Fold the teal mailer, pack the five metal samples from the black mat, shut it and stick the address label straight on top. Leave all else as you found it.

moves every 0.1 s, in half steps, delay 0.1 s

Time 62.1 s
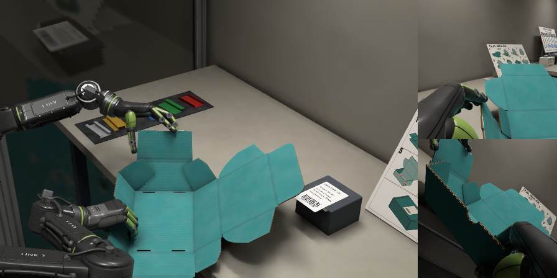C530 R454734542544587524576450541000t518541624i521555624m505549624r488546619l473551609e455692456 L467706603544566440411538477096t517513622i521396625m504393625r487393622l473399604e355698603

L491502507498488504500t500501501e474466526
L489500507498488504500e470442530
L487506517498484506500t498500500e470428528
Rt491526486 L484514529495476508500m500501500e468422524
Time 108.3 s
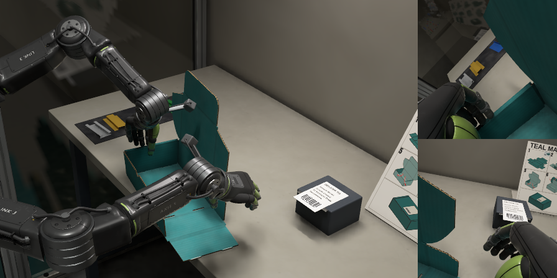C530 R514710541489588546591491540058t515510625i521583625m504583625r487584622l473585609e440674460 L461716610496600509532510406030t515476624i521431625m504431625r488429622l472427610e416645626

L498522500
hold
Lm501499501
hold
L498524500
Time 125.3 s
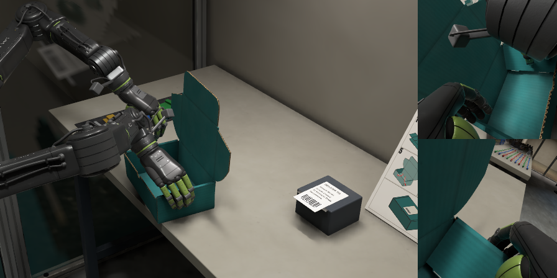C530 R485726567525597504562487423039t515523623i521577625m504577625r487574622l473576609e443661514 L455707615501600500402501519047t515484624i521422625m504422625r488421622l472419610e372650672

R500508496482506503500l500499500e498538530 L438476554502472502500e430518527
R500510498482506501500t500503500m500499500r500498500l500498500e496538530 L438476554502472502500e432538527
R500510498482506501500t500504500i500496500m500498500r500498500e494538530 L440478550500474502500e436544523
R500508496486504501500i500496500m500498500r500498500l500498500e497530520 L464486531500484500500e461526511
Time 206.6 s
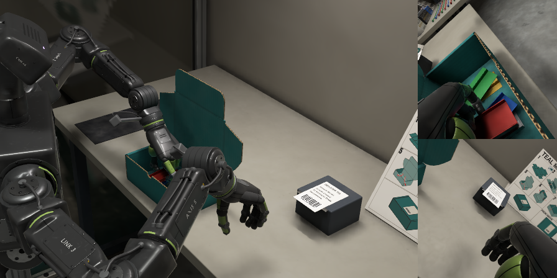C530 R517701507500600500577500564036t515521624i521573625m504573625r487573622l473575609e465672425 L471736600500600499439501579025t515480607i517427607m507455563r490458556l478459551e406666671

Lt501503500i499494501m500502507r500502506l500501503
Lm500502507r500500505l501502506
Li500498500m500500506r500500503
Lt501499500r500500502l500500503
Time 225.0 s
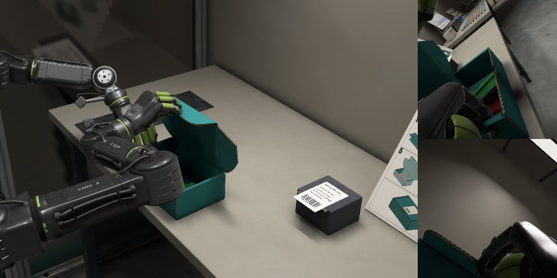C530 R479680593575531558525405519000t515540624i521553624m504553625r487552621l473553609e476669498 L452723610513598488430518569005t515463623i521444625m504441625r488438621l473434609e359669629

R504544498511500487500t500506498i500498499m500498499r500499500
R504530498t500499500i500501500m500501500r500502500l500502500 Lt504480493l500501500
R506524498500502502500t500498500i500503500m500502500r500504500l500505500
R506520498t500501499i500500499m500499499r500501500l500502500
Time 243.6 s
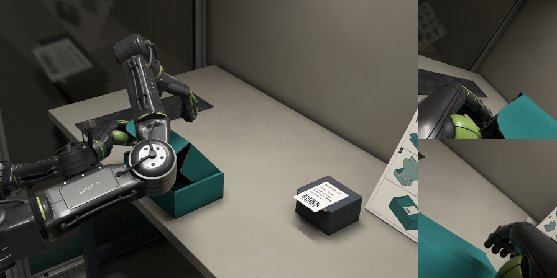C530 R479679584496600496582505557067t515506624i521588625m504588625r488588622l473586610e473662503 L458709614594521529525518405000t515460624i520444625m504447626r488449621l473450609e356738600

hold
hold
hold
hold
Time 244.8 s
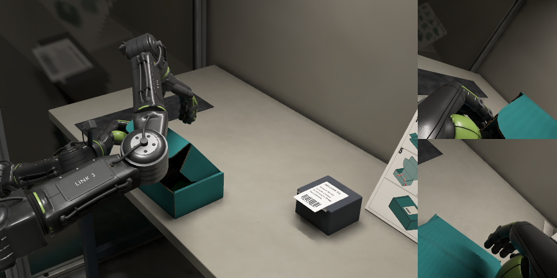C530 R478686591488599490578515560066t515506624i521587625m504587625r488588622l473586610e469662509 L458709614594521529525518405000t515460624i521445625m504448626r488450620l473450609e356738600

R498542496493500512500t500502500i500498500r500497500l499501499 Lt499478490i500514494m500509495
R498526496500500500500t500506500i500496500m500499500l499501499 Lt499493497i503505498m500504498r500499500
R496510496507500490500t500505500i500496500m500495500r500496500l499501499 Lt500502500i502498500m500499500r500498500l500499500
R496504496509500487500t500508500i500496500m500498500r500495500l499498499 Lt499504500i501496500m500497500r500496500l500496500
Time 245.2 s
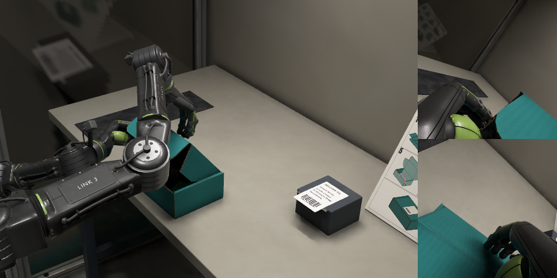C530 R477693590485598488578519560059t514510624i521584625m504585625r488584622l473584611e470667509 L458709614593521529525517405000t516461624i520444625m505447626r488450620l473450609e356738600

R498504496511500487500t501506500 Lt499505500i501495500m499495500r500494501l500495500
R498504496511500489500t501508500i500495500m500498500r500495500l499496498 L500498498500502500500t499509501i501491501m500491500r500488501l499485500
R498504496509500489500m500497500r500496500l500497499 L494496496t500506501m500491500
R498502498507500490500t500506500i500496500m500496500r500496500l500497500 L467490480500500502500i500497500r500493501l500492500
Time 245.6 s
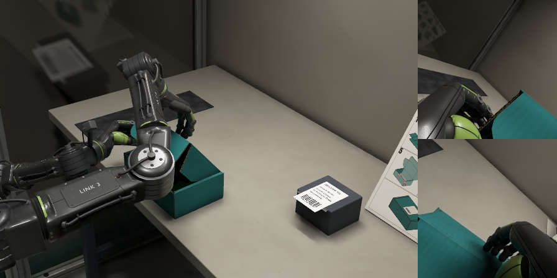C530 R477694590495600496579507561049t515516624i521579625m504582625r488578622l472579609e473669505 L457709614594521527524517404018t515469624i521435626m504438626r488439621l472436610e356738600

R498502498t500499500i500500501m500499500r499500500l500501500 L440484466500502506500t500501500i500501500m500498500l500497500
R498502498504500496500t500497500i500501500m500498500r500502500l500503500 L442482474499502516500e479498512
R496504498507500492500t500499500i499500500m500499500r500499500l500499500e505500490 L457486491498504524500i500501500e492486522
R498504498507500490500i500499500m500498500r500501500l500501500 L472488502498506532500e504478526
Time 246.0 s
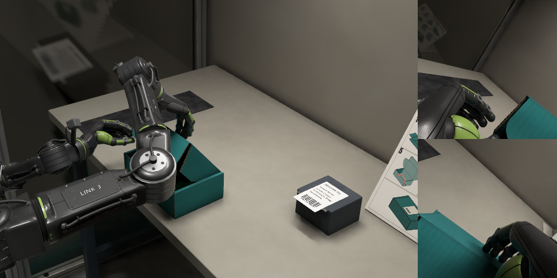C530 R477695590498600499580502561050t515514624i521579625m504580625r487578622l473581609e473670504 L447707609592529526521518404019t515470624i521436626m504436626r488436622l472434610e352739601

R498504496507500488500t500504500i500498500m500499500r500496500l500496500 L481490511497506536500e512472527
R498506496509500489500t501509500i500496500m500499500 L483488513497506536500e518470527
R498506496509500489500 L483490513497506538500e520468528
R496508496509500491500t500507499i500495499m500498499r500497500l500497500 L483490513497506538500
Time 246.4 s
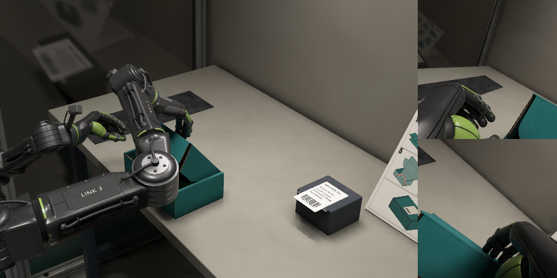C530 R477696590507600505579491560045t515518624i521577625m504579625r488575622l473577609e475670501 L442706611582553521511521403019t515470624i521436626m504436626r488436622l472434610e353734606

R496510494509500489500i500494499m500497499l500497500 L485490513498506534500
R489520489513500483500m500497500 L491494507498504522500
R481530485518500475500t500505499i500496500r500498499
R479536480520500473500l500499500
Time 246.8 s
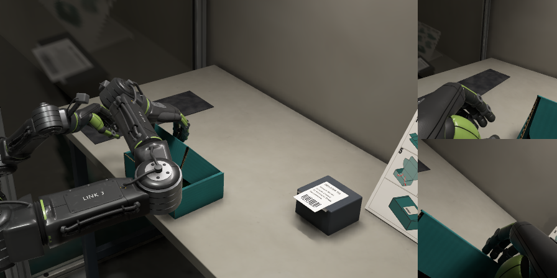C530 R475699589522596516577473558040t515520624i521575625m504576625r488573622l473574609e477674497 L439706613570569517504520402019t515470624i521436626m504436626r488436622l472434610e358727611

R479536482520500475500t500504500r500499500 L500496498t500506500i500494500m500495500r500494500l500494500
R483534485518500477500t500502500i500498500r500500501 L496496506502504502500t500507500m500494500r500493500
R487530487513500481500t500501500 L491494513502512506500t500505500
R491522491511500487500i500499500r500499500 L486490523499520508500
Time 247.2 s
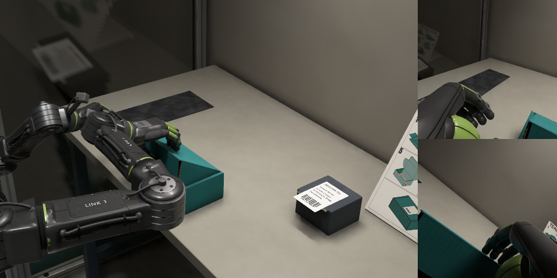C530 R472706586538588529570452554041t515520624i521575625m504576625r488574622l473573609e478680494 L438705615569571515499521402030t515476624i521431626m504430626r488430622l472428610e355727612

R494516494509500491500t499500500m500501500 L482488531499526510500
R496514496504500494500e498504502 L479488535499530512500
R498512496504500494500 L479486537499530514500
R498510496504500494500t500501500i500499500 L479486537501530514500
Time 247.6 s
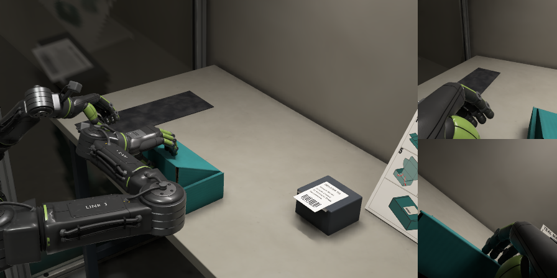C530 R471708586543584533567446551043t515518624i521576625m504577625r487573622l473573609e478682494 L435704621565576502479520404031t515476624i521430626m504430626r488429622l472428610e346723617

R498512496504500494500 L480488533501530512500
L487490519500518506500
hold
hold
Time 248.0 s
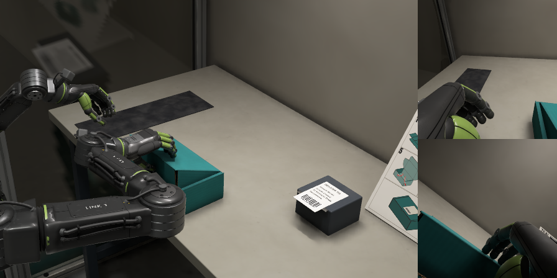C530 R471709586546582535565442550044t515518624i521576625m504577625r487573622l473573609e478683494 L431702626558581491462517409031t515476624i521430626m504430626r488429622l472428610e337718621

hold
Rm500499500 L500498498500500500500
R500500498498502502500
R498496496491502509500t500501500i500499500m500499500
R496492496485502517500t500499500i500501500m500502500r500501500l500501500
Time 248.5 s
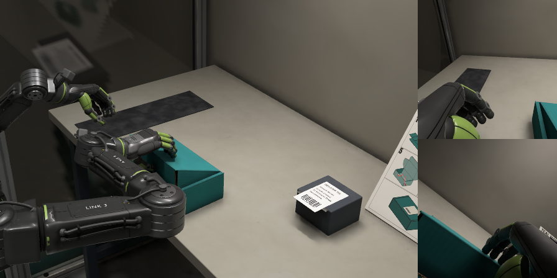C530 R471710586545582535565443550043t515518624i521576625m504577625r487573622l473573609e478683494 L431702626558581491462517409031t515476624i521430626m504430626r488429622l472428610e337718621

R494488496482500521500t500497500i500503500m500504500r500503500l500504500
R492488493484500523500t500496500i500505500m500505500r500505500l500506500
R492488493484500523500t500492500i500508500m500507500r500512500l501510500
R494486494482500523500i500508500m500505500r500510500e500478506
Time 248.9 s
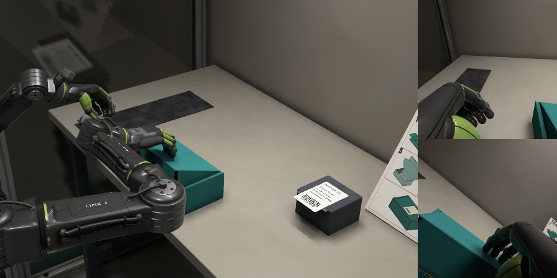C530 R470708585532592524573460555051t515514624i521580625m504581625r487577622l473577609e478681495 L431702626558581491462517409031t515476624i521430626m504430626r488429622l472428610e337718621

R494486496482500523500t500496500i500504500l500505500 Le498496506
R492488495482500523500i499500500r500501499l499503500
R492496493482500525500i500498500l499503500
R493510491480502527500
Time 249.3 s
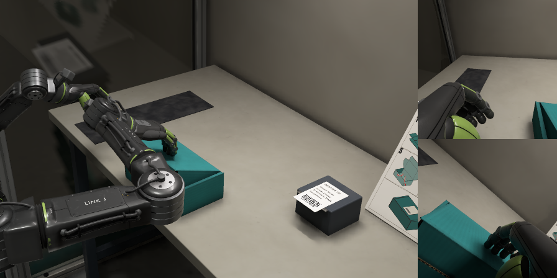C530 R467706584515598511578481560064t514508624i521587626m504586625r487586622l473586609e477677497 L431702626558581491462517409031t515476624i521430626m504430626r488429622l472428610e337717622

R493518491480500525500m500497500
R493522491482500523500
R494528494486500521500m500496500
R496532494489500515500m500496500
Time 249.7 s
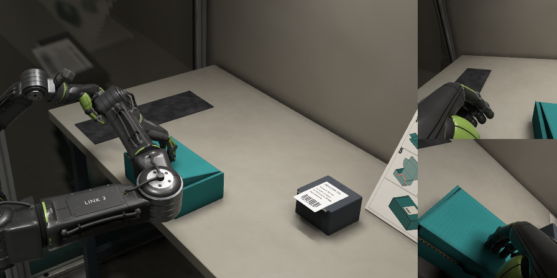C530 R465711582495600496580507560064t514508624i521585625m504588625r487586621l473588609e476679499 L431702626558581491462517409031t515476624i521430626m504430626r488429622l472428610e337717622

R498522496493500508500m500496500
R498500496m500498500
R498454496m500501500
R500416498
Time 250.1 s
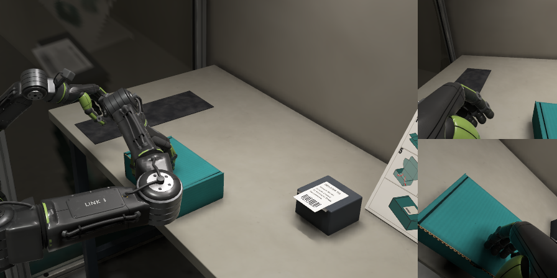C530 R464714581489599491579514560062t514508624i521586625m504584625r487586621l473588609e476680500 L431702626558581491462517409031t515476624i521430626m504430626r488429622l472428610e337717622

R500434500
R500476498m500501500
hold
hold
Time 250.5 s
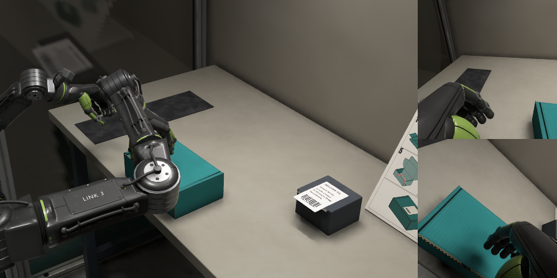C530 R464703581490599492579513560062t514508624i521585625m504585625r487586621l473588609e475674501 L431702626558581491462517409031t515476624i521430626m504430626r488429622l472428610e337717622

hold
hold
R500496496
hold
hold
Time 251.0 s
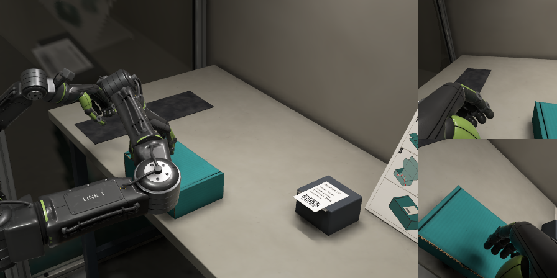C530 R465702581490599492579513560063t514508624i521585625m504585625r487586621l473588609e475674501 L431702626558581491462517409031t515476624i521430626m504430626r488429622l472428610e337717622

hold
R534490470504500494500t501505500i500495500m500495500r500495500l500495500
R568480445511500487500e529494428
R581478434513500483500t500505500i500495500m500495500r500495500e531494412
R579478434513500483500t500504500i500496500m500496500r500496500l500497500
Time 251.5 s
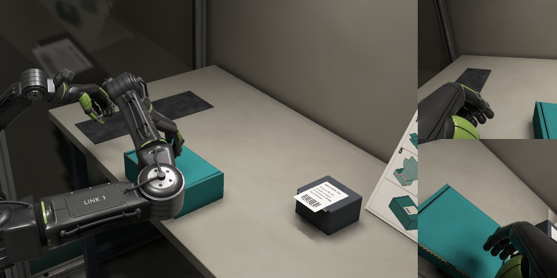C530 R475700574496600497580505560054t515512624i521581626m504581625r487582621l473583609e480673488 L431702626558581491462517409031t515476624i521430626m504430626r488429622l472428610e337717622

R579480438513500485500i500498500m500499500 L496498498502504502500
R582482444513500485500t501511499i500494499m500497499r500494500l500494500 L492498497504510506500t500494500i500507500m500507500r500506500l500506500
R586488450513502483500t500509500i500495500m500495500l500496500 L486496495509520513500t500496499i500502499m500502499r500507500
R590494454513502483500t500504500i500495500r500495500l500496500 L481494491515530519500t501486496i500508498m500504498r500507500l500507500
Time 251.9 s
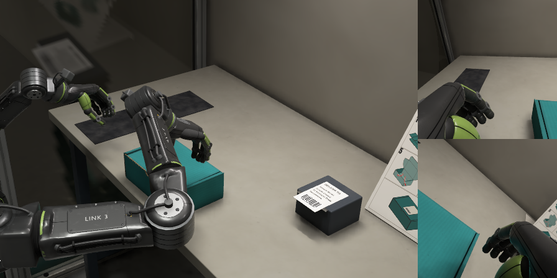C530 R491696563507600505579491560046t515517624i521577625m504578625r487577621l473579609e483675474 L431702626556582490459518411028t515475624i521432626m504431626r488431622l472429610e336716622

R591498457511502485500t499502500i500496500m500496500r500496500l500496500e501512434 L477494488518540523500t500496500i500505500m500505500r500505500l500506500
R593498459511502485500t500499500i500499500m500498500r500496500l500496500e497512438 L475494488518544525500t500500502i500502501m500504501r500505500l500505500
R593500461513502483500t501510498i500495499m500497499e496514450 L473496488518546527500t499502502i500502501m500504501
R593500463513502483500t500501500i500498500m500497500e493516453 L473496486520546528500t500498501i500503500m500504500
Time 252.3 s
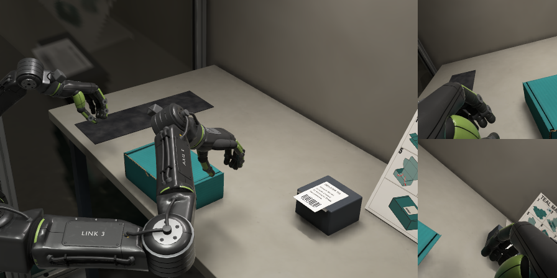C530 R514696552521597515578474557034t515523624i521571625m504573625r487571621l473573609e483679456 L424702623535593488429518432016t515468624i521438625m504438625r488440622l472438610e331708626

R593500461513504483500t500506499i500496500m500498500e493514459 L473496486520546528500t501490497i500506498m500503498
R595500461513504483500t499496501i500501501 L473494486520546528500t502479492i499511496m500506497
R593504461511502485500 L473498484520546530500t500496499i500502500m500501500
R587500464511502485500 L475498486518542525500t500496499i500502500m500502500
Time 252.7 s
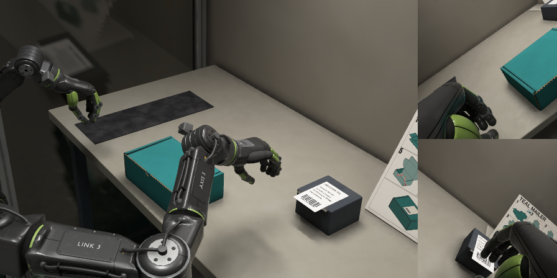C530 R533696545532592522575461553027t515527624i521568625m504570625r487570621l473573609e482681449 L418702621514599493409509459000t516458622i521445623m504442624r488441622l472439610e331703628

R552498478509502489500 L485498491511526515500t500504502i500499501m500499501
R517498491 L492498497t500507503i500497501m500499501
Lm500498501
R496496502500500500500
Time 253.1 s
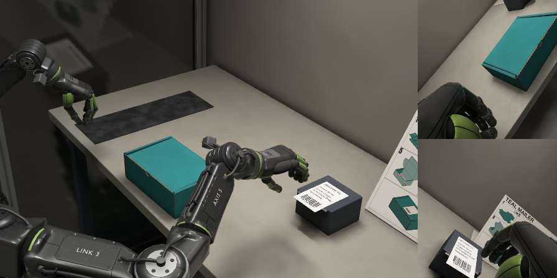C530 R546696540539588527573453550031t515524624i521570626m504570625r487570621l473573609e481683446 L415702620500600500402500478004t515462624i521443625m504442625r488441622l472439610e333700629

hold
R498498500
hold
L498496498
R496498502 L496496498
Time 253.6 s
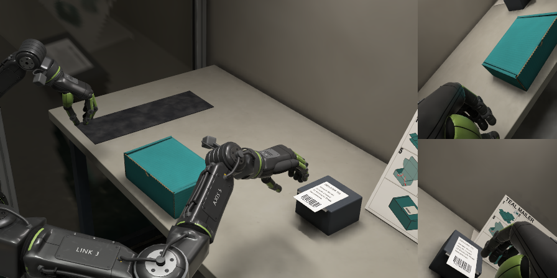C530 R546696541539588527573453550031t515524624i521570626m504570625r487570621l473573609e481683446 L415702620500600500402500478008t515464625i521442625m504441625r488441622l472439610e333700629

L496496498
hold
hold
R502518500509500487500
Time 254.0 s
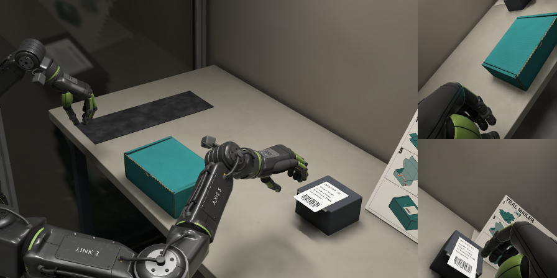C530 R546696541539588526573453550031t515524624i521570626m504570625r487570621l473573609e481683447 L414702619500600500402501478008t515464625i521442625m504441625r488441622l472439610e333700629

R506538500518500473500
R508548503522500470500
R508546503522500470500
R506546504522500470500
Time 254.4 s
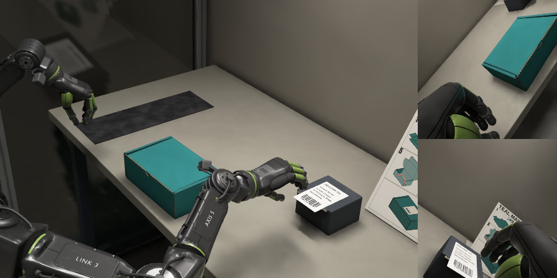C530 R548704542554576537562435543031t515524624i521570626m504570625r487570621l473573609e479691443 L414701619501600500402501478008t515464625i521442625m504441625r488441622l472439610e333700629

R506544506524500470500
R513542511522500470500
R521542516520500469500t500505500i500494499m500496500r500496500l500496500
R529536520518500475500
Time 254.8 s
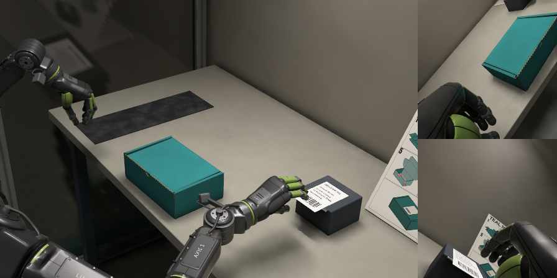C530 R552714545570552549543415530029t515525624i521568626m504569625r487569621l473572609e472714447 L414701619501600500402501478008t515464625i521442625m504441625r488441622l472439610e333700629

R536528523513500481500t500505500i500495500m500496500r500496500l500495500
R538518525509502489500t500501500i499500500m500501500r500497500l500496500
R534510525t501508498i500497499m500498500
R521498516500500496500t500501500i500499500m500500501
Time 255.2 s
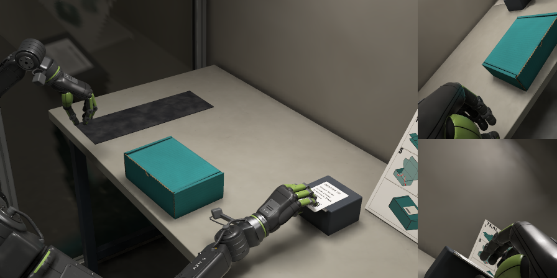C530 R559719550574543551536410524022t515529624i521564625m504567625r487565621l473567609e468724458 L414702620500600500402500478008t515464625i521442625m504441625r488441622l472439610e333700629

R508496505500500498500t501507498i500496499m500498499
Rt500497501i500501501m500498500
Rt500502500i500499500
Rt499496501i500502501
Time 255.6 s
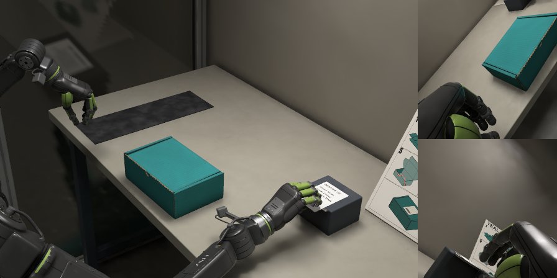C530 R561719551575542551535409524016t516533624i521562625m504564625r487564621l473566609e468725463 L414701619501600500402501478008t515464625i521442625m504441625r488441622l472439610e333700629

hold
hold
R498496498
hold
hold
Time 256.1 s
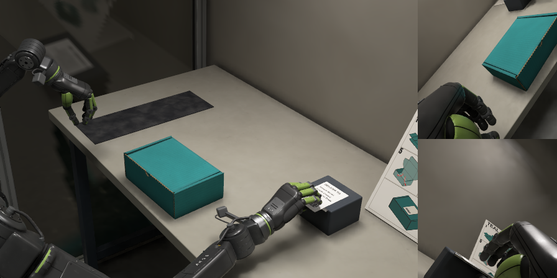C530 R561719551575542551535409524019t515530624i521563626m504564625r487564621l473566609e468725463 L414702620501600500402501478008t515464625i521442625m504441625r488441622l472439610e333700629

Rt500503500i500496500m500497500r500497500l500496500
Rt500504500i500494500m500495500r500496500l500495500
Rt500504500i500494500m500495500r500496500l500494500
Rt500504500i500494500m500495500r500496500l500494500
Rt500504500i500494500m500495500r500496500l500494500
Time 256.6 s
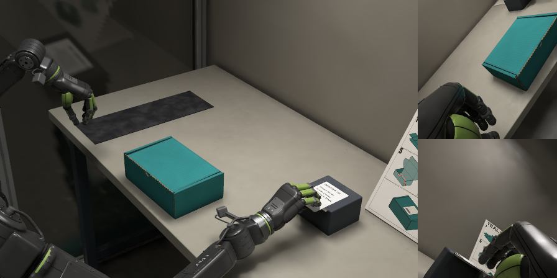C530 R561719551575542551535409524009t515534624i521557626m504559625r487560621l473560610e468725463 L414702620501600500402501478008t515464625i521442625m504441625r488441622l472439610e333700629

Rt500504500i500494499m500495500r500496500l500494500
Rt500504500m500495500r500496500
Rt500504500i500499500m500496500r500496500
Rt500502499i500498499m500500499r500492500l500496500
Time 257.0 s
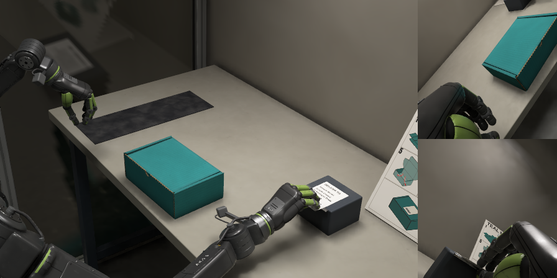C530 R561719551575542551535409524000t515538625i521553626m504553626r487554621l473553610e468725463 L414702620501600500402501478008t515464625i521442625m504441625r488441622l472439610e333700629

Rt500505498i500496499m500500499
hold
Rt501506498i499495498m500498499r501499499l500498499
Rr501498499
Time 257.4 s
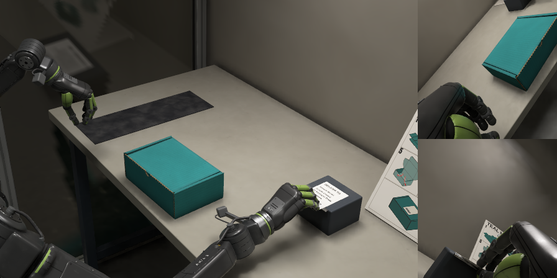C530 R561719551575542551535409524000t515538624i521551626m504553625r487550622l473549609e468725463 L414702620501600500402501478008t515464625i521442625m504441625r488441622l472439610e333700629

R498500498i500496499m500499500
Ri500496499r500499500
R498492500
R498480500
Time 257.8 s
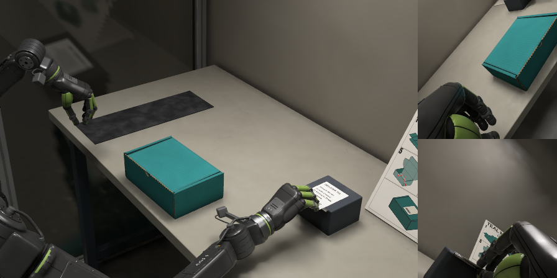C530 R561719551575542551535409524000t515538624i521551626m504552625r487550622l473549609e468725463 L414702620501600500402501478008t515464625i521442625m504441625r488441622l472439610e333700629

R498474500
R498470498
R496460498r500498499
R496448496m500499499
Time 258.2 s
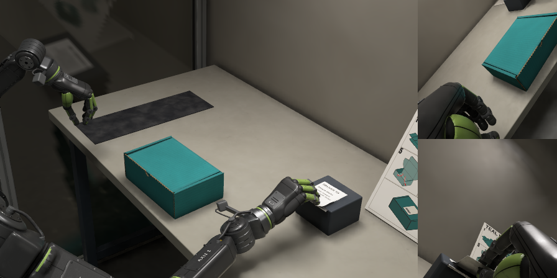C530 R561713551575542551535409524000t515539624i521551626m504552625r487549622l473549609e470721461 L414702619501600500402501478008t515464625i521442625m504441625r488441622l472439610e333700629

R496440496
R496440496t500504499e524454480
R496442498
R496444498
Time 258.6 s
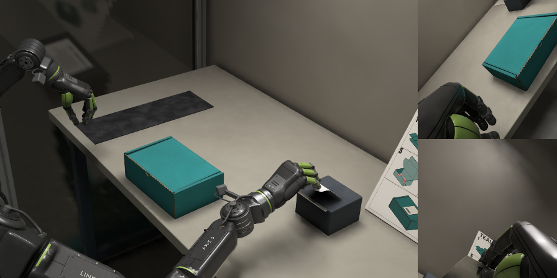C530 R561700551575542551535409524000t515539624i521551626m504552625r487548621l473549609e475712457 L414701619500600500402501478008t515464625i521442625m504441625r488441622l472439610e333700629

R496462498
R498484498
hold
hold
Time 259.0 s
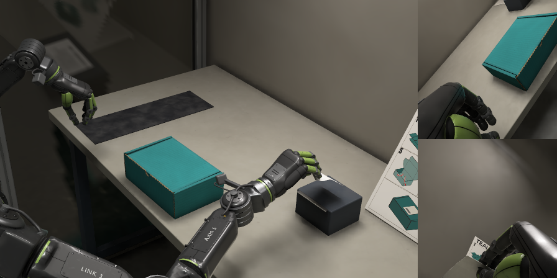C530 R561695551575542551535409524000t515539624i521551626m504552625r487548621l473549609e476709456 L414702619501600500402501478008t515464625i521442625m504441625r488441622l472439610e333700629

R467496510 L516496499500506500500
R434494521 L536494499500512500500
R424496526498498500500 L542494499500514500500
R424496526e498500494 L542494499500516500500
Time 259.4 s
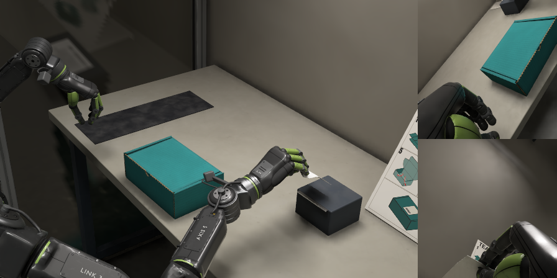C530 R550695555575542552534409524000t515539624i521551626m504552625r487548621l473549609e475710454 L421701620500600500401500485008t515464625i521442625m504441625r488441622l472439610e339700629

R424496525e498502500 L542494499500516500500
R424494525e498508506 L540494499502514500500
R424496526e497512512 L540494499502514500500
R426496527500498500500 L542494499500514498500
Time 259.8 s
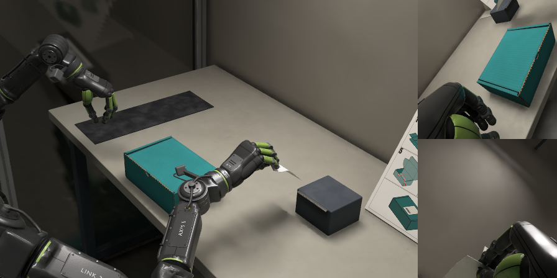C530 R535694560575542552534409525000t515539624i521551626m504552625r487548621l473549609e475711454 L429700620499600500400499496008t515464625i521442625m504441625r488441622l472439610e347699629

R426494527 L542494499500514498500
R424496526 L540494499500514500500
R424496525500498500500 L540492501500514500500
R426494525e496512528 L540494499500514498500
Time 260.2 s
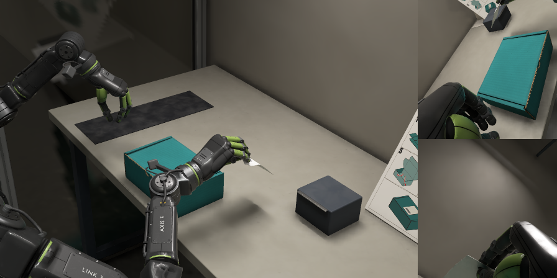C530 R517694566574542553534409525000t515539624i521551625m504552625r487548621l473549609e473716460 L440699620499600500400499508008t515464625i521442625m504441625r488441622l472439610e358697627

R426494525e496510534 L542494499502514498500
R424494526500498500500e493514540 L542494499502514500500
R424496526e489518543 L542494499500514500500
R426496525e487518545 L540494499500514498500
